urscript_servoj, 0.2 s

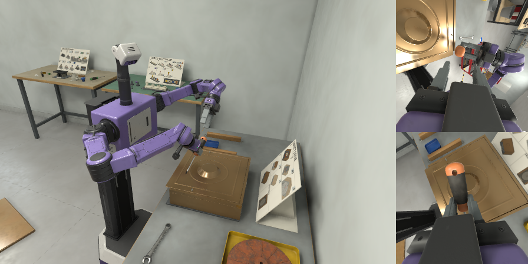R joints 98 47 94 110 -47 -70 -2, 476 -22 273, 7 65 -76, 99 -15 -3, 27. L joints 111 54 93 104 -22 -82 75, 469 82 375, 0 -71 -71, 0 -71 71, 54. Torso joints 745. Base. Camera 900 -983 941, -35 81 -47, 91 42 3
servoj([1.7086, 0.8246, 1.6397, 1.9146, -0.8192, -1.2214, -0.0298]) # right
rq_move(181) # right
servoj([1.9377, 0.9483, 1.6158, 1.8126, -0.3821, -1.4396, 1.3024]) # left
rq_move(107) # left
set_torso([0.745])
set_base([0.000, 0.000, 0.0000])

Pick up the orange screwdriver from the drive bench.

servoj([1.6648, 0.7812, 1.7116, 1.8570, -0.7197, -1.2370, -0.2001]) # right
rq_move(208) # right
servoj([1.9371, 0.9491, 1.6161, 1.8140, -0.3834, -1.4380, 1.3009]) # left
set_base([0.000, 0.000, 0.0001])
